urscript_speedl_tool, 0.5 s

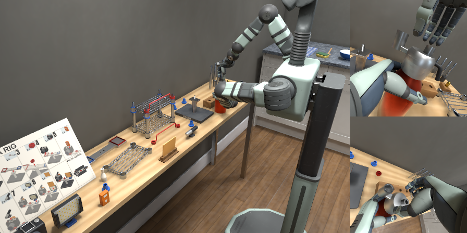R 288 680 1714, -2 100 1, -22 -1 97, 52, tips 15 6 105, 20 69 105, 4 73 105, -11 69 102. L 302 787 1727, 36 27 89, 93 1 -38, 77, tips 13 6 105, 18 -86 105, 3 -81 107, -11 -83 104. Base. Camera 914, 0 49 87, 100 -1 0

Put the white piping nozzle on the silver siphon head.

speedl(in_tool([0.217, -0.025, -0.006, 0.00, -0.01, -0.07]), a=5) # right
rq_move(73) # right
set_thumb([-0.005, 0.006, 0.001]) # right
set_index([-0.004, 0.000, 0.000]) # right
set_middle([0.000, -0.001, 0.000]) # right
set_ring([0.002, 0.000, 0.000]) # right
speedl(in_tool([0.008, -0.001, -0.141, 0.00, 0.00, 0.00]), a=5) # left
rq_move(0) # left
set_thumb([-0.001, 0.004, -0.001]) # left
set_index([-0.001, -0.008, -0.004]) # left
set_middle([0.001, -0.012, -0.004]) # left
set_ring([0.002, -0.012, -0.002]) # left
set_base([0.000, 0.000, 0.000])
